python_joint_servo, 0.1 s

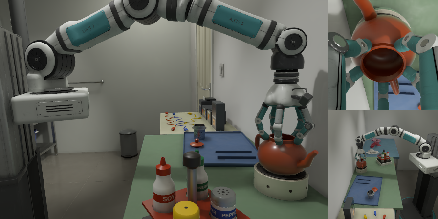R joints 30 60 54 0 66 -135, 677 -354 156, 0 0 -100, -26 97 0, 63, tips 0 -39 146, 37 -12 146, 23 32 146, -23 32 146, -38 -12 146. Torso joints 779. Base. Camera 182 -820 348, 30 94 -17, 95 -31 -4
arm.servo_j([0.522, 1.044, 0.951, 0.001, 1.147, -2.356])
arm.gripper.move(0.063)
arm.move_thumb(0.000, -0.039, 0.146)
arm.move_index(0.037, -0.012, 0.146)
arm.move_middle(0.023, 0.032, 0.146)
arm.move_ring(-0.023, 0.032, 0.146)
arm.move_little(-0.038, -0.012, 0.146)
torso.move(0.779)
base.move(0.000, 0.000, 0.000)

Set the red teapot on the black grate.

arm.servo_j([0.521, 1.040, 0.956, 0.001, 1.146, -2.355])
arm.gripper.move(0.048)
arm.move_thumb(0.000, -0.020, 0.138)
arm.move_index(0.010, -0.003, 0.134)
arm.move_middle(0.005, 0.008, 0.133)
arm.move_ring(-0.007, 0.006, 0.132)
arm.move_little(-0.008, -0.002, 0.132)
